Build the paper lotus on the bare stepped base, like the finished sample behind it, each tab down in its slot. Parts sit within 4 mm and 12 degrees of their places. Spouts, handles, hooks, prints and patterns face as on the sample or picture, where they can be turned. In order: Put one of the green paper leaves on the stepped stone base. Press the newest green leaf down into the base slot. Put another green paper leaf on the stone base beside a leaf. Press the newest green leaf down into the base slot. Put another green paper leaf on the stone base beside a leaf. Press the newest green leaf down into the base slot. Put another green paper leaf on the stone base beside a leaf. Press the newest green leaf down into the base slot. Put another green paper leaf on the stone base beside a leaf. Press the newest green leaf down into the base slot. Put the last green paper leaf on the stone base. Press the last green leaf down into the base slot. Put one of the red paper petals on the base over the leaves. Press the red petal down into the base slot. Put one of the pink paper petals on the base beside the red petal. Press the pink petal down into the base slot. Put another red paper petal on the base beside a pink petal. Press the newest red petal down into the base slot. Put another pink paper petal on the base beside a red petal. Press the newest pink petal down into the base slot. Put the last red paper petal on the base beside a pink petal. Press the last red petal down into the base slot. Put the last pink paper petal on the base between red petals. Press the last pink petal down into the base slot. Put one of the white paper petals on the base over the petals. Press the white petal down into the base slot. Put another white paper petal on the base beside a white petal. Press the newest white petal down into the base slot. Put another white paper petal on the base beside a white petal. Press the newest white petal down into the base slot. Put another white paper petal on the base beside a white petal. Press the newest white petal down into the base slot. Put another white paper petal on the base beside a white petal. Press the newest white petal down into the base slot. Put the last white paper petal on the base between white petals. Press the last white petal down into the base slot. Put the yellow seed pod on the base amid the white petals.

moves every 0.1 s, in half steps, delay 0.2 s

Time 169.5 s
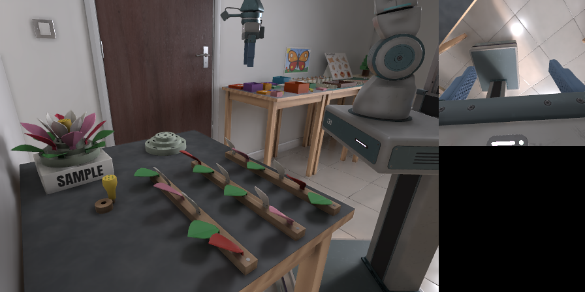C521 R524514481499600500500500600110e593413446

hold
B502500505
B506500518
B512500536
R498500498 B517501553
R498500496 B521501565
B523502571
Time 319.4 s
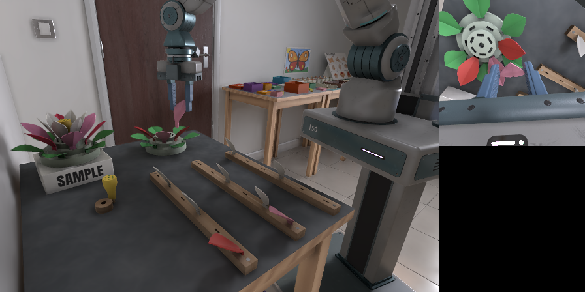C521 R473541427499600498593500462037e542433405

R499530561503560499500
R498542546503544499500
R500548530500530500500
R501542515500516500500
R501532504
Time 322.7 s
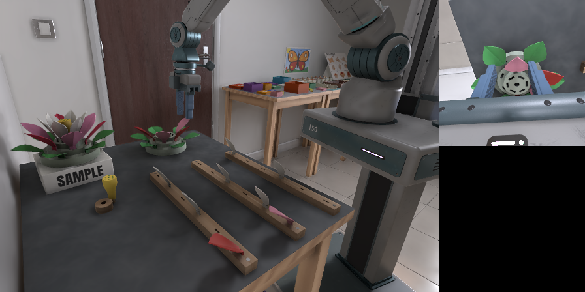C521 R472550447495600496558500418047e534440410

R501502522
R501502509
hold
hold
R501502498
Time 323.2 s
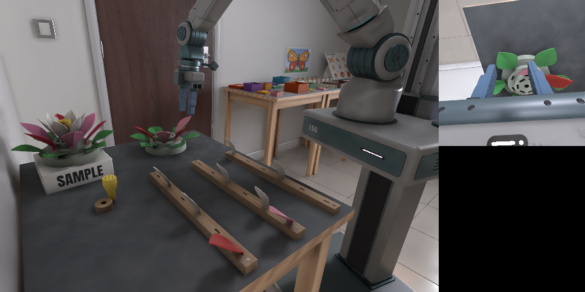C521 R473550453490599493558500418047e534438417

R501504496499502502500
R501508496
R501512498
R496514499
R494514498
R496510499
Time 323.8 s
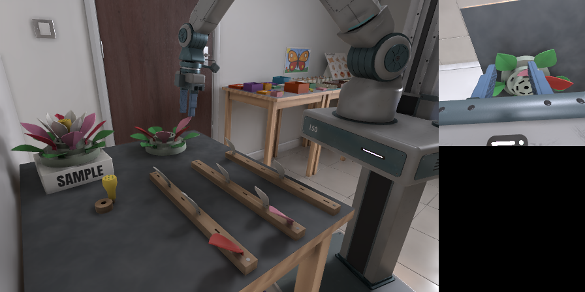C521 R473551453490599493557500418047e534438418

hold
hold
R498502499
R498494499
R499484497
R501474492502494501500
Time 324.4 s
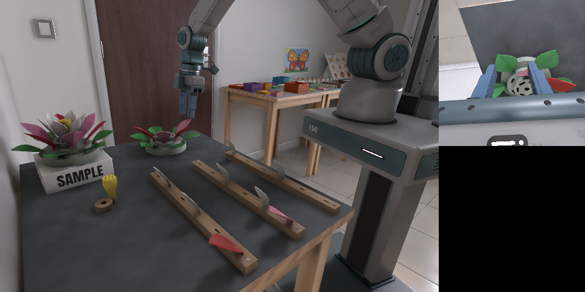C521 R473553453490599493557500418047e533439418

R505470480500486500500
R508480458500472500500
R515492435500458500500
R517500411500442500500
R521500399501432498500
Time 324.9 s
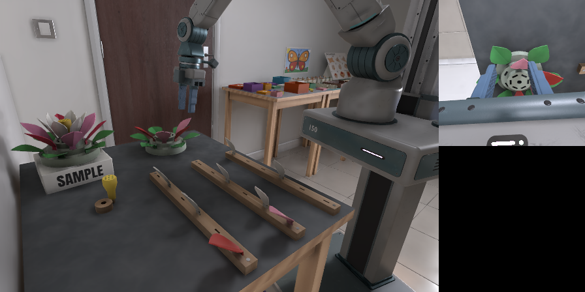C521 R474547448490599492565500424047e537435416

R523500394501428498500
R524500390500428500500
R524500390498428499500
R524500392499426497500
R524500392501426498500
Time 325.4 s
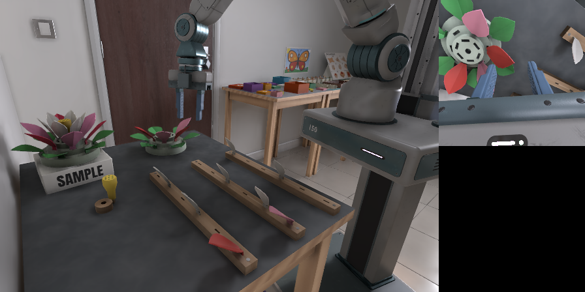C521 R479547423496599489596501474047e543431410

R524498392500426500500
R524498392500428500500
R524500392498428499500
R522502391498428499500
R523500394500428500500
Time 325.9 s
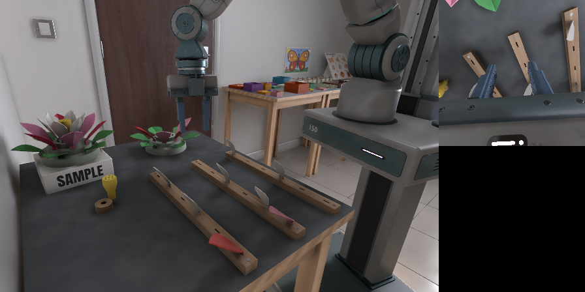C521 R486547395504599490592500539047e547430403

R523500394500426500500
R523500394500426500500
R521500393500428500500
R521500393500428500500
R523502394500428500500
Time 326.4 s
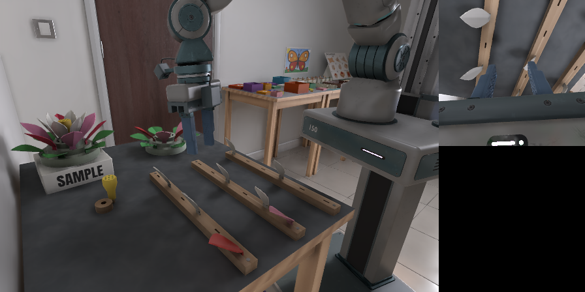C521 R492547367510599495548500588047e548432394

R521500393500428500500
R521500393500428500500
R520502395500428500500
R520506403498432499500
R516512414498442499500
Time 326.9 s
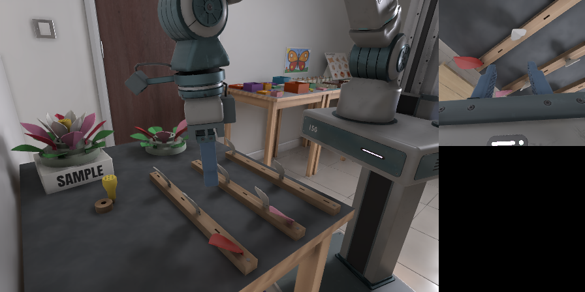C521 R498547339510599502484500599047e548439382

R511524438500458500500
R508534460500472500500
R505534480500486500500
R502528494
R500518500
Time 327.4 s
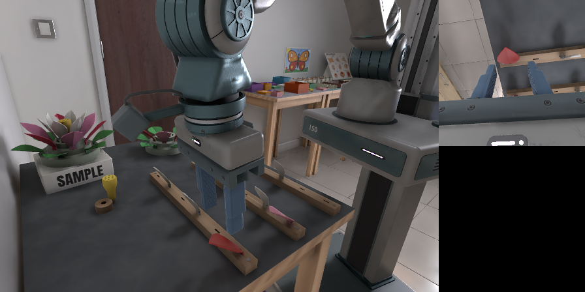C521 R502552319509599506442500581047e546449372

hold
R500502500
hold
hold
R501506503498500499500
R503514503
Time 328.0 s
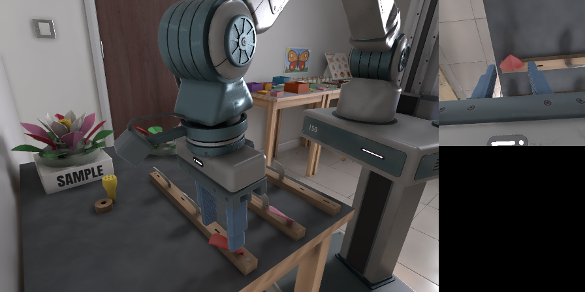C521 R502556318508599507440500580047e545451371

R505522504
R504524501
R502522501
R499518502
R499514502
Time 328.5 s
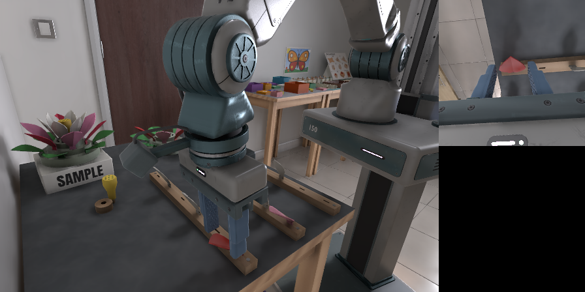C521 R503560319509599506440501580047e545453371

R500508500
R500504500
hold
R500500500498500499497
R500498500498500499496
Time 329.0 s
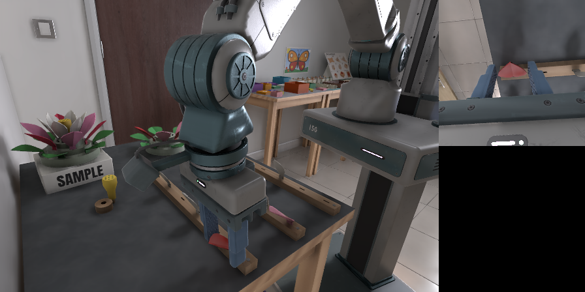C521 R503563319509599506440501580047e544454370

hold
R500500500500498500497
hold
hold
hold
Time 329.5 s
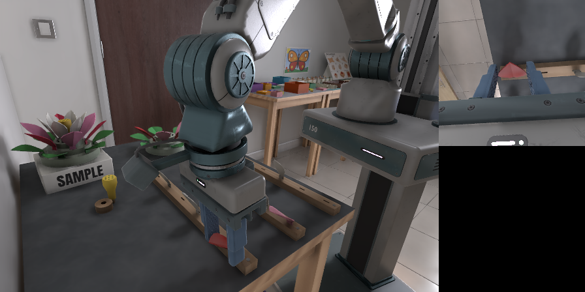C521 R503563319509599505440501580042e544454370

hold
R500500500500500500497
R500500500500500500496
R499500502500500500509
R499500502500500500497
hold
R500496500
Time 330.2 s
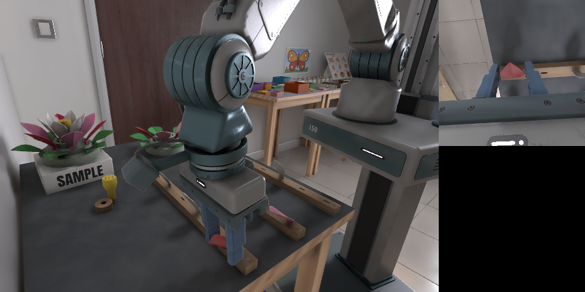C521 R503563319509599505439501580038e544454370

R500492500500500500496
R499476502499502502509
R498452506499504502497
R493430519500510500500
R486418540500518500500
